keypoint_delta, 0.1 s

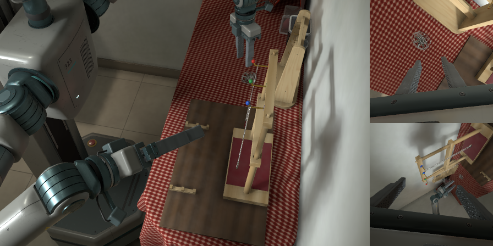R -17 655 437, 73 33 60, -57 78 25, 128. L 218 972 1013, 10 99 -10, 43 -13 -89, 51. Base. Camera 1113, 0 80 59, 100 0 0

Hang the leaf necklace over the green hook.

R500500500 L527508533472507508495496518 B500500500
